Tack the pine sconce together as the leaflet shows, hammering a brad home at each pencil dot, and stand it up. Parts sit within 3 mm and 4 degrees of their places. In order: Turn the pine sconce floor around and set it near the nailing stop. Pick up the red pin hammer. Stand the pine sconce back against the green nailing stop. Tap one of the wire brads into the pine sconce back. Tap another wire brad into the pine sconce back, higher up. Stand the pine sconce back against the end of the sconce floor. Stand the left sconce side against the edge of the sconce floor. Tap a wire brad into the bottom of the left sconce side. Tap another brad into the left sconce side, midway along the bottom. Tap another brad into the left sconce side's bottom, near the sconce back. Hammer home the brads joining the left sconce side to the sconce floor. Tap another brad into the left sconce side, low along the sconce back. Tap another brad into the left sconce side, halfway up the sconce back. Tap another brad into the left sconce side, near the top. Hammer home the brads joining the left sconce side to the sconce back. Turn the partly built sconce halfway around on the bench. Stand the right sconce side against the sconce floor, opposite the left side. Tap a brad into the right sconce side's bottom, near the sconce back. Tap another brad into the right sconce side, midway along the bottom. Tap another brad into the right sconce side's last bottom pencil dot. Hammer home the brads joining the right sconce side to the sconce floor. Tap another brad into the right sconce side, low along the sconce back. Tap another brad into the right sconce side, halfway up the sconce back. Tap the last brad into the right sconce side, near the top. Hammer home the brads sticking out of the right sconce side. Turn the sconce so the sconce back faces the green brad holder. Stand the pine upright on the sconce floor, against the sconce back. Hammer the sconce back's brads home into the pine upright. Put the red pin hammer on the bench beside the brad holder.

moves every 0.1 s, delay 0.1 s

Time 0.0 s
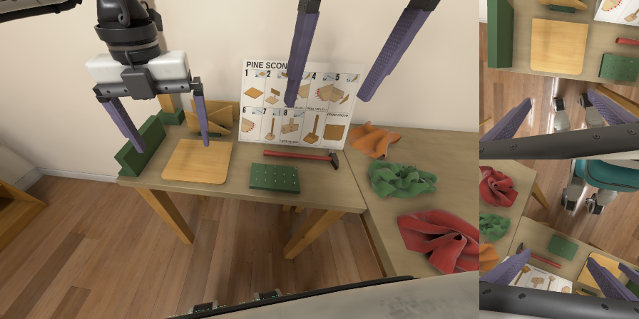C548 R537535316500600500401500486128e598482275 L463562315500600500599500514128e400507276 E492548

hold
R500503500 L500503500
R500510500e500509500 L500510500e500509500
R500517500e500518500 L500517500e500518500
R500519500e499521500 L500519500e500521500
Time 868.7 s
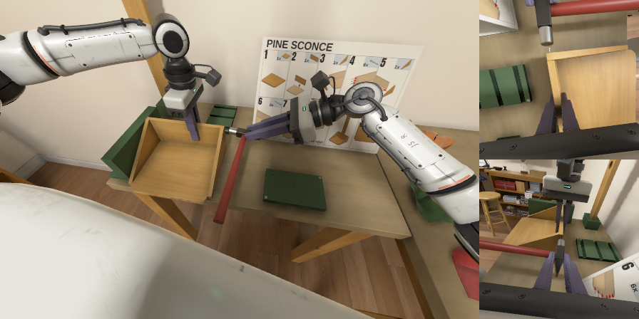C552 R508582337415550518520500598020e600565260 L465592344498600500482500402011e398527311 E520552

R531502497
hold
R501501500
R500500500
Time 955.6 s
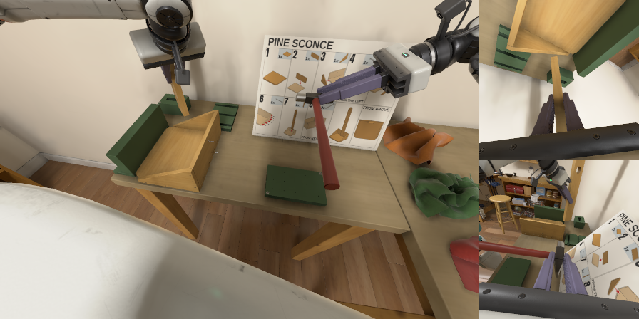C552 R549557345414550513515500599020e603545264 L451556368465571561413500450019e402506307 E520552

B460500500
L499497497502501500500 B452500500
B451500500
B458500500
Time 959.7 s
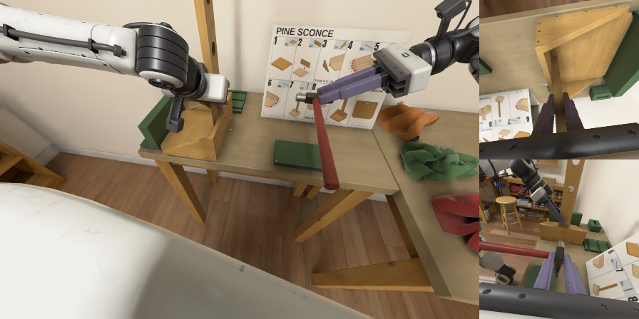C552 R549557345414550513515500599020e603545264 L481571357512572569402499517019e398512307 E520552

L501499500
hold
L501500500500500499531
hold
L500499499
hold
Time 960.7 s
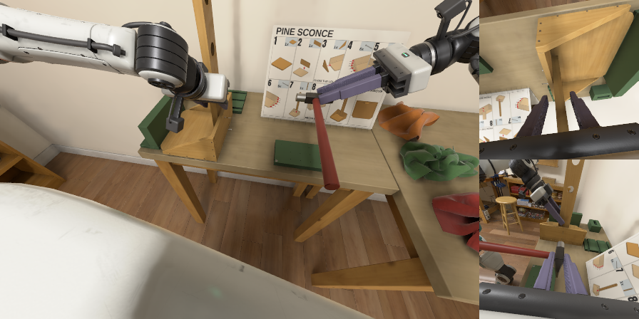C552 R549557345414550513515500599020e603545264 L481571357512572569402500518050e398513307 E520552

L499500500
hold
hold
hold
L501502493
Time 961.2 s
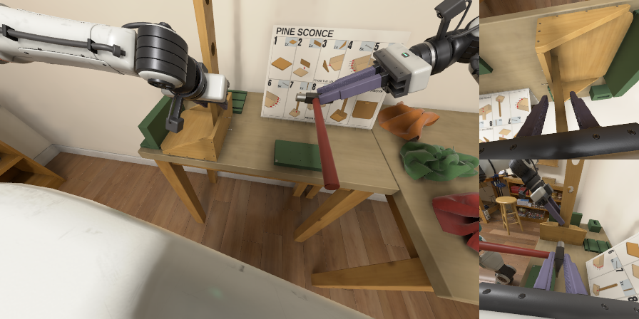C552 R549557345414550513515500599020e603545264 L481571357512572569402500518050e398513307 E520552

L502504487501500500500
L501508487
L501514491
L500520495
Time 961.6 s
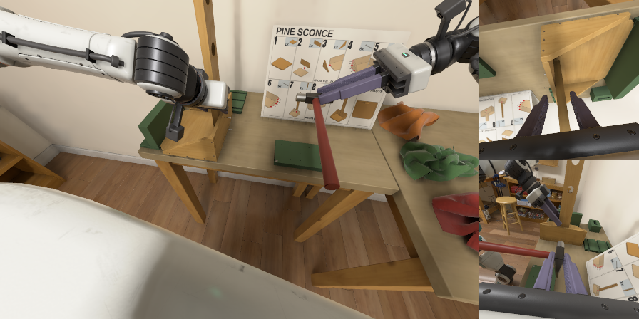C552 R549557345414550513515500599020e603545264 L481573353512571569402500518050e399513308 E520552

L500523497
L500523498
L500523499
L501519503
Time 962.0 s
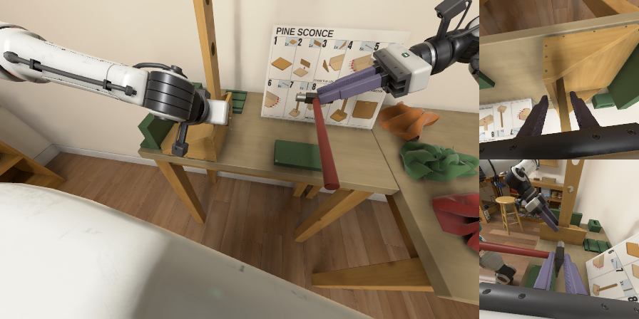C552 R549557345414550513515500599020e603545264 L481582351512571569402500517050e400517310 E520552

L501514507
L501511509e503502502
L501509509
L501506505
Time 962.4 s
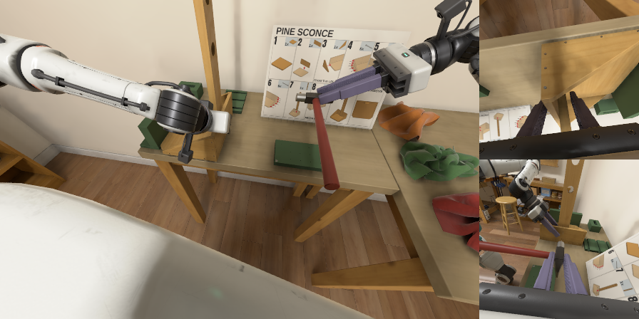C552 R549556345414550513515500599020e603545264 L482589354512571569402500518050e402520312 E520552

hold
hold
L500499500500500500460
L500499500500500500460
L500500500500500500460
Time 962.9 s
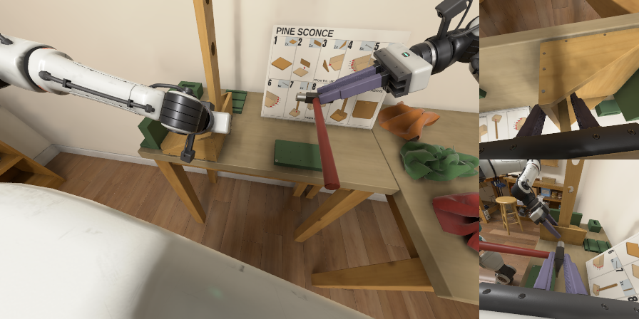C552 R549556345414550513515500599020e603545264 L482591355512571569402500518050e402520312 E520552

hold
L500500500500500500465
hold
hold
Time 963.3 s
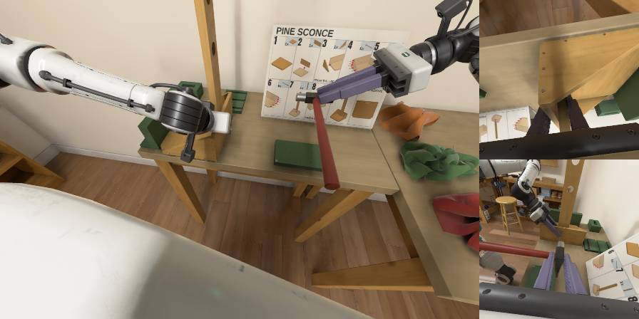C552 R549556345414550513515500599020e603545264 L482591355512571569402499517029e402520312 E520552

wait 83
R498502501
R486515505499499500500 L499501500
R472530510 L497502500
R464538513500499501500
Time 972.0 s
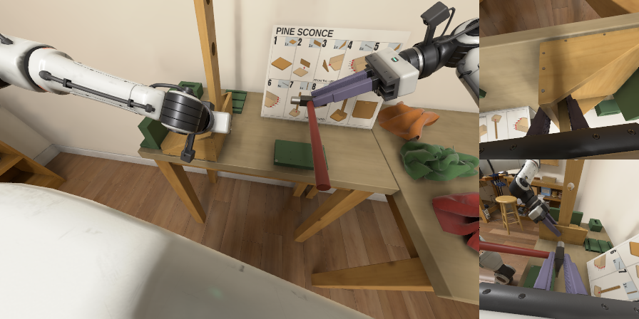C552 R545561346414550512514500599020e602546265 L482591355512571569402499517029e402520312 E520552

R462540513
R462541513
R465538512
R478522507
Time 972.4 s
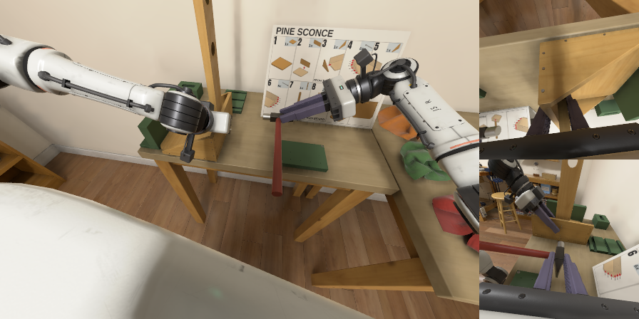C552 R528579352414549512513500599020e593554269 L482591355512571569402500518029e402520312 E520552

R493506502
R500499499
R500499499499500500500
hold
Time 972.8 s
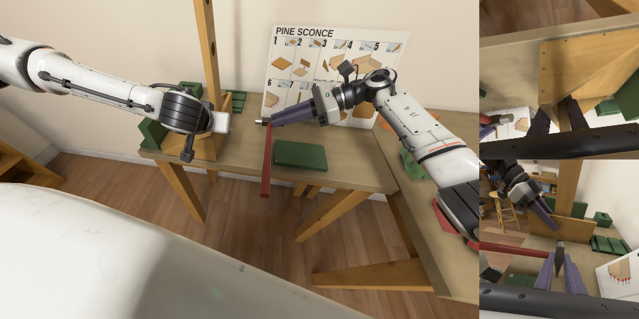C552 R525583353414550512514500599020e589557271 L482591355512571569402500518029e402520312 E520552

hold
hold
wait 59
R444494504499502500500
R401490507499503500500
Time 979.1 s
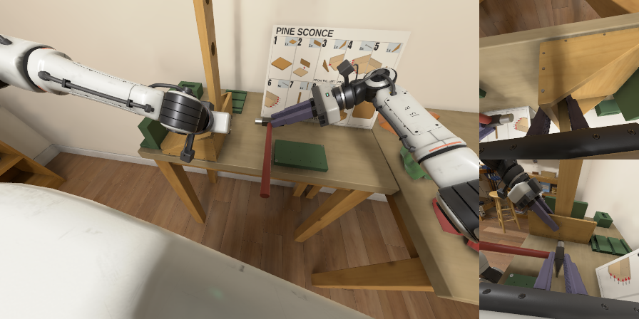C552 R523583354414550513515500599020e589556271 L482591355512571569402499517029e402520312 E520552

R452495501499502500500
R532500495
R554508495 L498502500
R553505496
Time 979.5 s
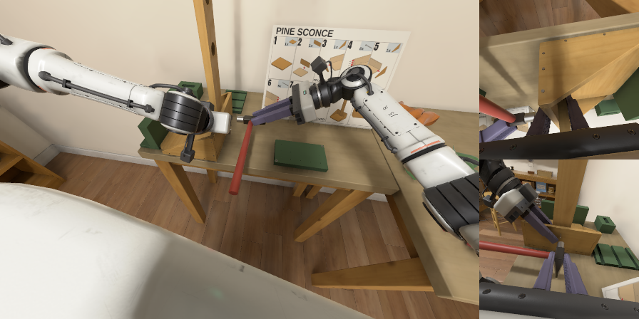C552 R513582354415550515517500599020e586558272 L482591355512571570402499518029e402520312 E520552

R530503497
R510500499
hold
hold
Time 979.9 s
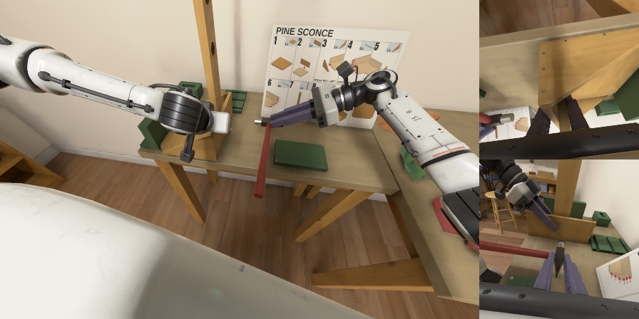C552 R524583353414550514517500599020e591558269 L482591355512571570402500518029e402520312 E520552

hold
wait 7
R444495505
R402491508
R452495502
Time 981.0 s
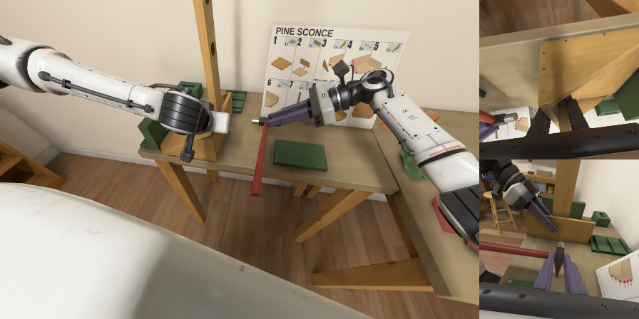C552 R515583354414549514517500599020e587558271 L481591355512571570402499517029e401520312 E520552

R532501496
R554508495499499502500
R553505495
R530502497
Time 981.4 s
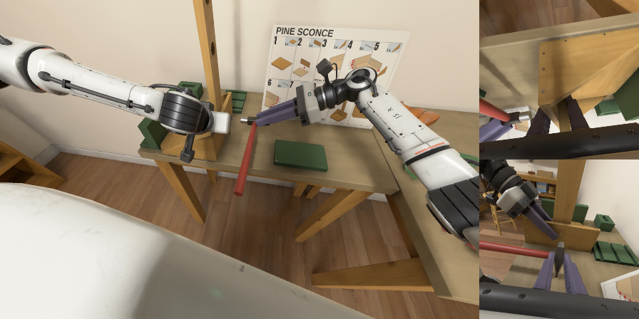C552 R516583353414550514516500599021e588558271 L482591355512571570402499518029e402520312 E520552

R510500499
hold
hold
hold
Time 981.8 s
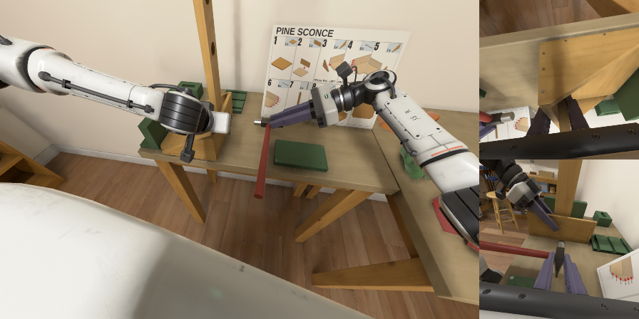C552 R524584353414550514516500599020e591558269 L482591355512571570402499518029e402520312 E520552

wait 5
R443493505
R402488509500499500500
R453494503
R532501497
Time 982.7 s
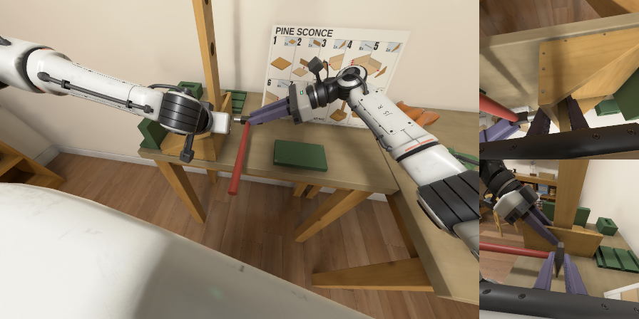C552 R503582355415551513515500599021e581557274 L481591355512571570401500517029e402520312 E520552

R555509496499500502500
R553504495
R530502497
hold
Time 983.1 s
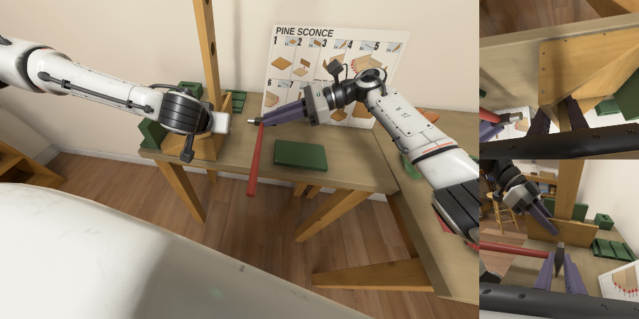C552 R521583353414550513515500599021e589557271 L482591355512571570402499518029e402520312 E520552

R500500500
hold
hold
hold
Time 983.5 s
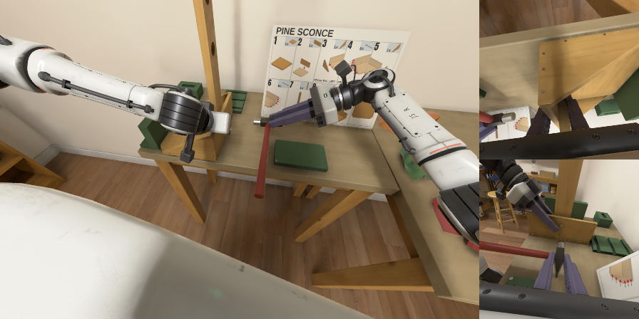C552 R523583353414550513515500599021e590557270 L482591355512571570402499518029e402520312 E520552

hold
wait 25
R490498501
R442494505
R405491508
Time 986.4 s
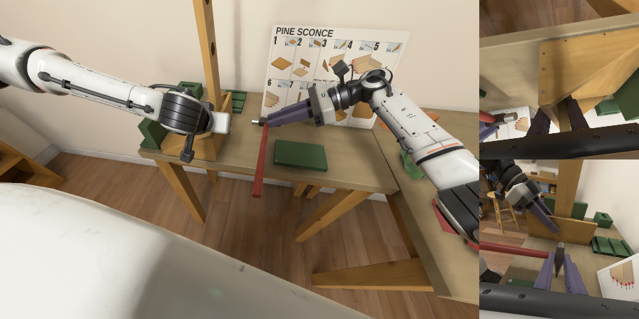C552 R519583354414550513515500599021e589557271 L482591355512571570402499518029e401520312 E520552

R457496502
R531500495
R555509495
R555505496
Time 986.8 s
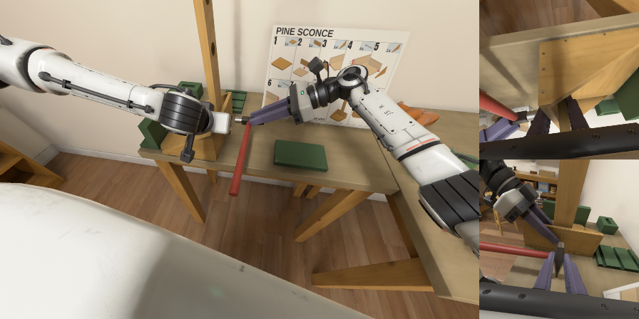C552 R512583354415550513515500599021e584557273 L482591355512571570402499518029e402520312 E520552

R531502497
R510500499
hold
hold
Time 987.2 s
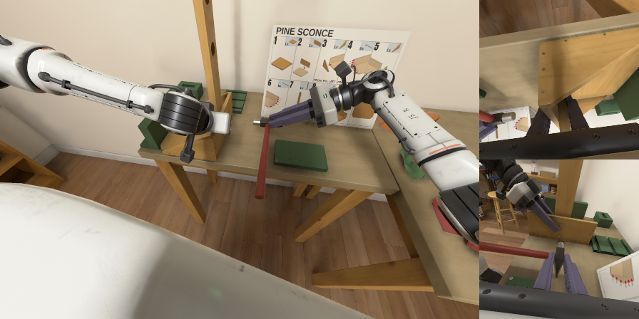C552 R523583353414550513515500599021e590557270 L482591355512571570402499518029e402520312 E520552

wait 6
R442494505499501500500
R399489509
R452493502499501500500
R531499496
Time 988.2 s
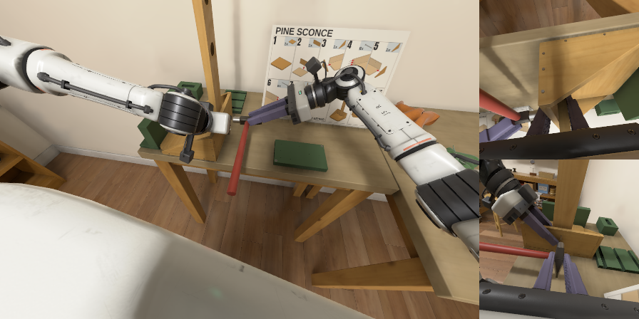C552 R503582355415552513516501599021e581557275 L481590356512570570401500517029e402520312 E520552

R555508496
R554505495
R530502496
R510501499
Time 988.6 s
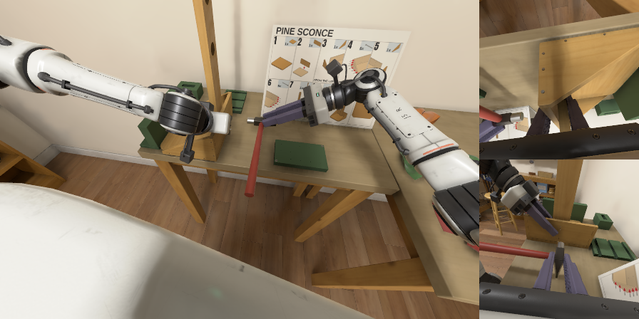C552 R521583353414550514516500599021e590558270 L482591355512571570402499518029e402520312 E520552

hold
R499499500
hold
hold
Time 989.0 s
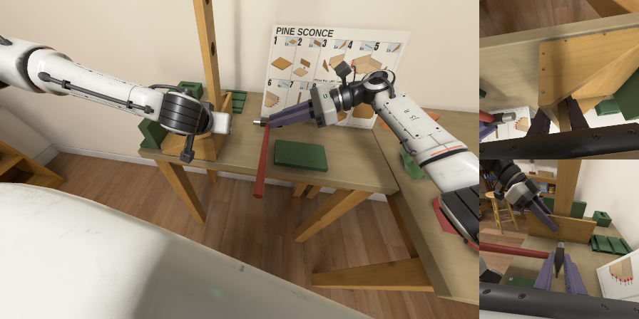C552 R523583353414550514516500599020e591558270 L482591355512571570402499518029e402520312 E520552

hold
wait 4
R442493505
R399488509
R452494503
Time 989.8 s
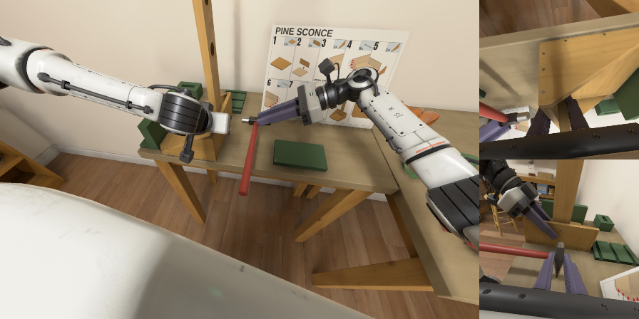C552 R506581354414549513516501599020e586558272 L481591355512570570402499518029e401520312 E520552

R532499496 L499503500499501500500
R555509496500500502500
R555505496
R531503497 L497502501
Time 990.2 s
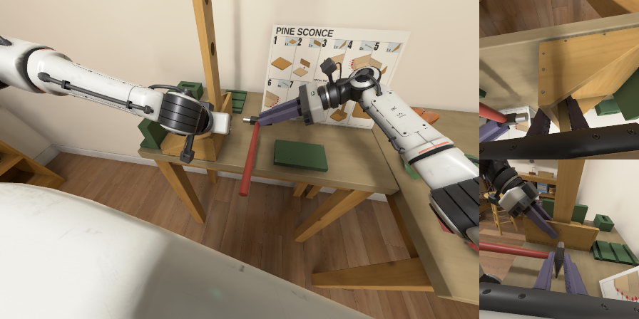C552 R518582354414550514516500599021e587557271 L482591355512570570402499518029e401520312 E520552

hold
hold
hold
R500499500
hold
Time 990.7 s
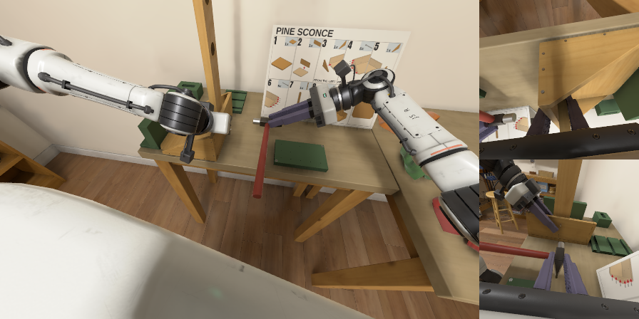C552 R523583353415550514516500599021e590557270 L482591355512570570402500518029e402520312 E520552

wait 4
R508501499
R513504499
R504515503
R491523508
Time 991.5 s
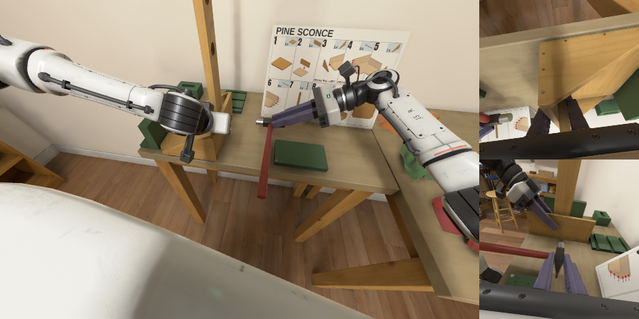C552 R526584353414550514516500599021e591557269 L482591355512570570402499518029e402520312 E520552

R489517506
hold
R500500500
hold
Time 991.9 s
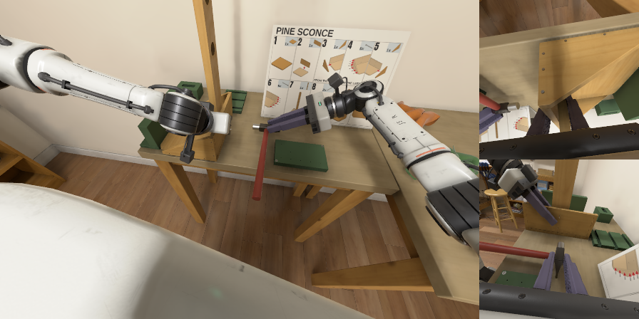C552 R523590355414550514516500599021e587559271 L482591355512570570402499518029e402520312 E520552

R500501500
R500510501
R500520501
R499519500
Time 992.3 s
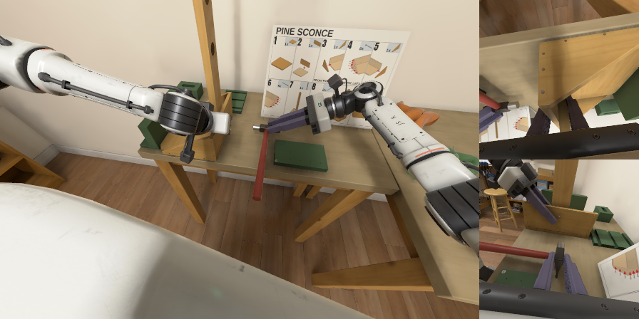C552 R524592355415550514516500599021e586559271 L482591355512570570402499518029e402520312 E520552

R499513500500500500510
R500506500500500500509
hold
hold
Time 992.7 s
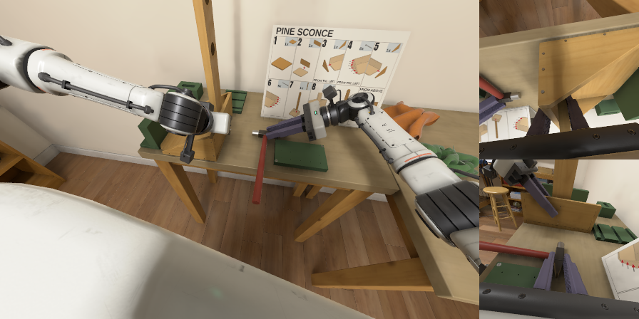C552 R523598356414549514516500599020e585562271 L482591355512570570402500518029e402520312 E520552

hold
hold
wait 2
R499500501
hold
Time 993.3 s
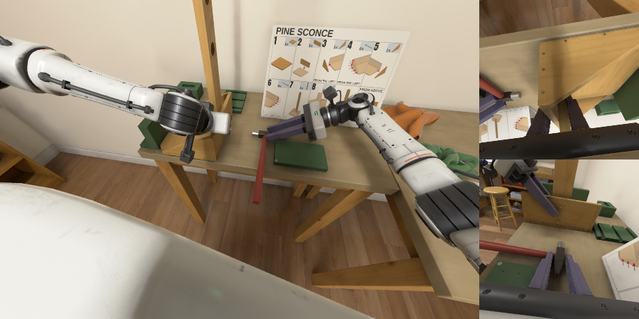C552 R524599355414550514516500599030e585562271 L482591355512570570402499518029e402520312 E520552

hold
hold
R503499500
R505498500
R506501501
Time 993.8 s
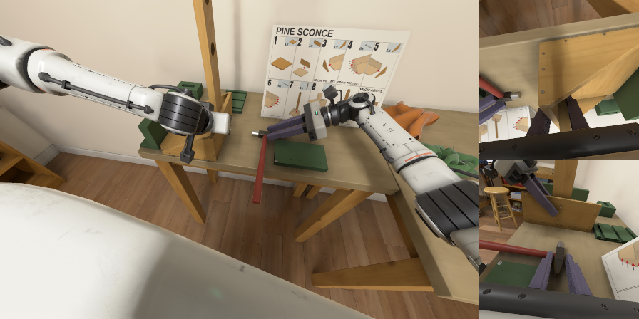C552 R524598356414550514516500599030e585561271 L482591355512570570402499518029e402520312 E520552

R505505502
R501505502
R498504502500501499500
R496505503500502499500
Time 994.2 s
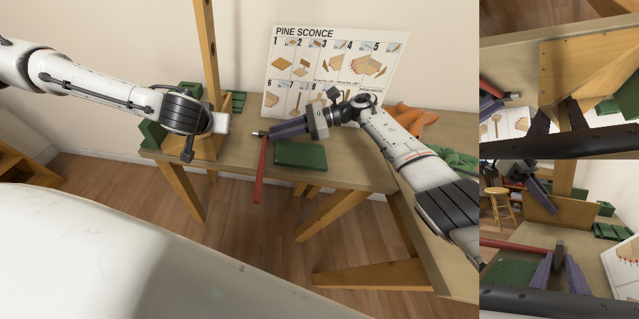C552 R526599356414549514516500599030e584561272 L482591355512570570402500518029e402521312 E520552

R495505502
R496503501500501500500
hold
hold
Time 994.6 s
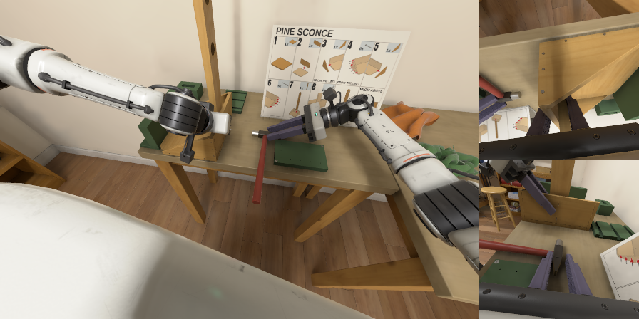C552 R524600357415550515518500598030e584562271 L482591355512570570402499518029e402520312 E520552

R500501501500500500470
hold
hold
hold
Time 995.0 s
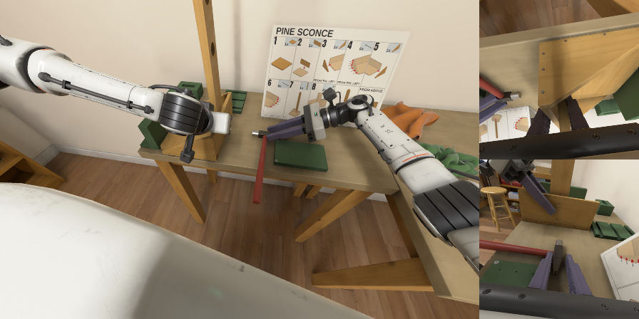C552 R524600357414549515518500598030e584562271 L482591355512570570402500518029e402520312 E520552

hold
R499501500
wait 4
R499499500
R499495500
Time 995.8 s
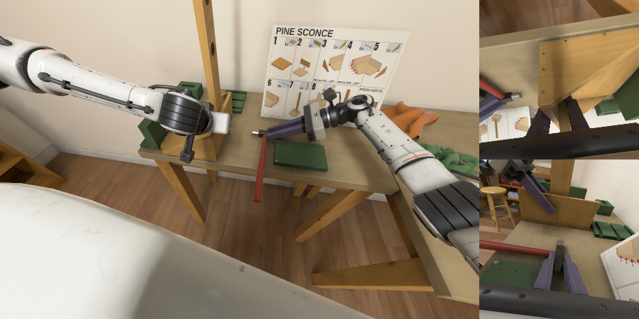C552 R524600357414549515518500598020e584562271 L482591355512570570402499518029e402520312 E520552

R500489500
R500484501
R500489500
R499495500
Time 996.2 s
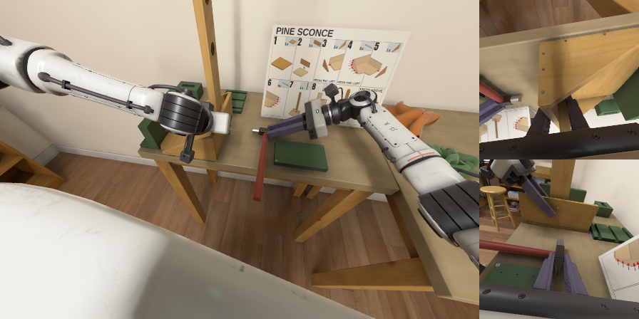C552 R524596357415550516518499598020e586561271 L482591355512570570402499518029e402520312 E520552

hold
hold
hold
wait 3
R499478493498501500500 L497504501
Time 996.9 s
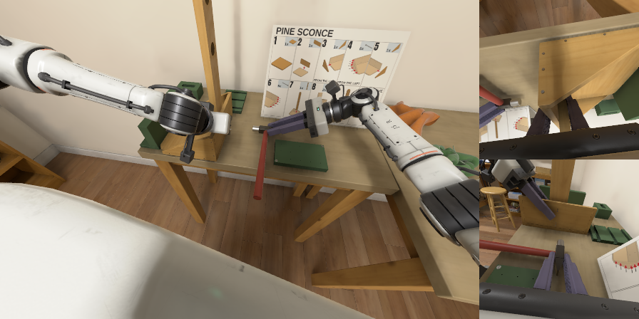C552 R524595357415550516518499598020e586560271 L482591355512570570402499518029e402520312 E520552

R499460488 L497506501
R500471491 L496507501
R499492497499500501500
hold
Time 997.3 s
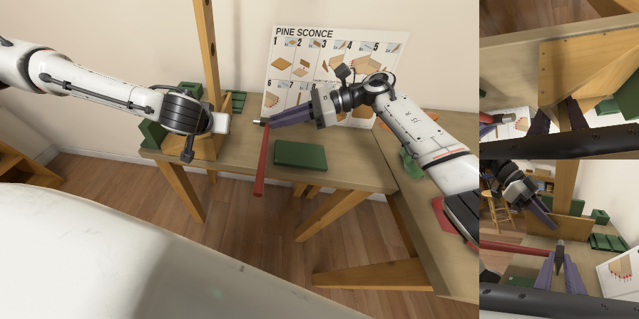C552 R524584353415551516519500598020e592558269 L482591356512570570402499518029e402521312 E520552

hold
hold
hold
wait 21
R443493505 L496508501
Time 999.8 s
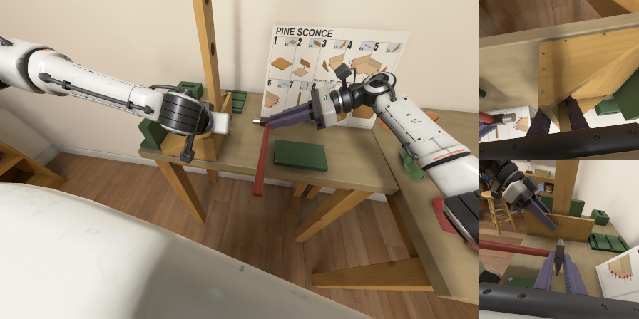C552 R524584353415550517519500598020e592559269 L482591355512570570402499518029e402521312 E520552

R400489509499499501500 L496509501
R451494503 L496510501
R531501497
R554509497
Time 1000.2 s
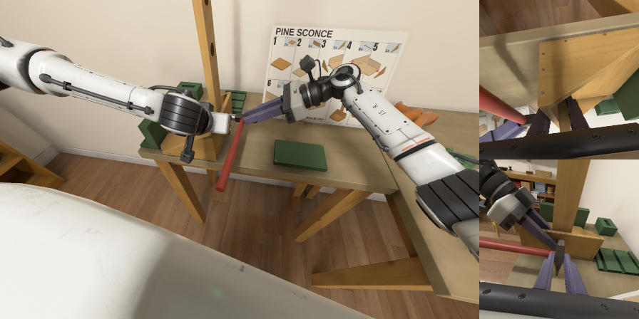C552 R505581355415550515518500598021e583557274 L482591356512570570402499517029e402521313 E520552

R554506497
R530503498
R509501500
hold
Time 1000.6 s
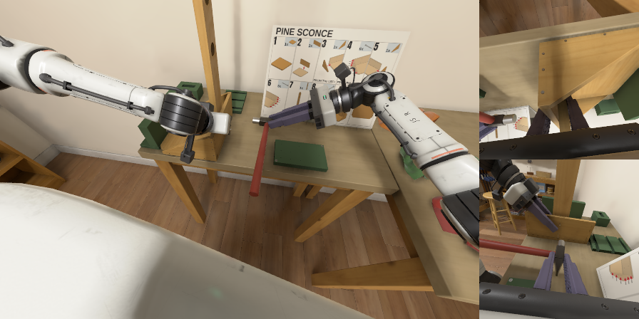C552 R523584353414549516518500598020e591559269 L482591356512570570402499518029e402521312 E520552

hold
hold
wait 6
R444495506499499500500
R402492509499498500500
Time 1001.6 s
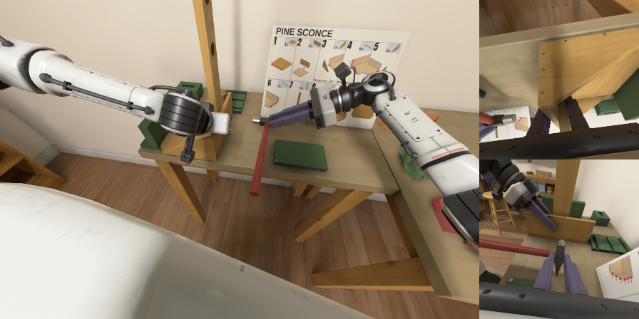C552 R521584354415550516519500598020e591558269 L481591356512570570402499517029e401521313 E520552

R452496503
R531502497500499502500
R555509497
R554506496
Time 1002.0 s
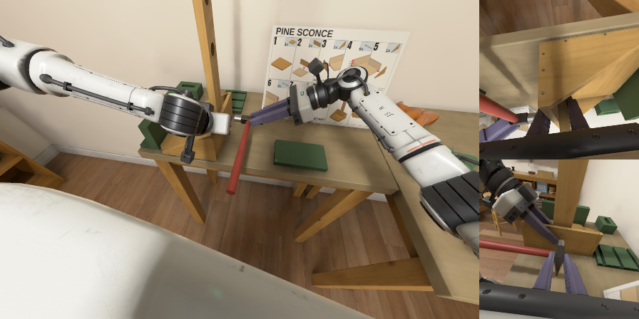C552 R512583354415550514516500599021e585557273 L482591356512570570402500518029e402521312 E520552

R530503498499500500500
hold
R500500501
hold
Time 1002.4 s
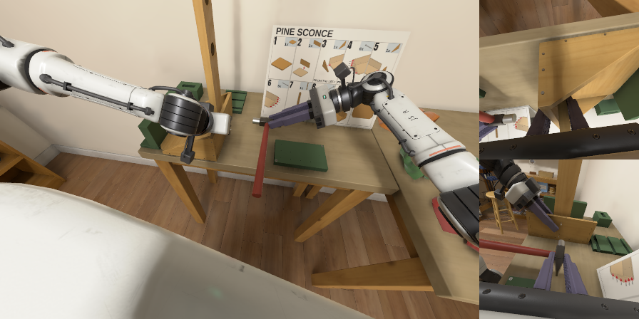C552 R523584353414550514516500599020e590558270 L482591356512570571402500518029e402521312 E520552

hold
hold
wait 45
R440495506
R396490509
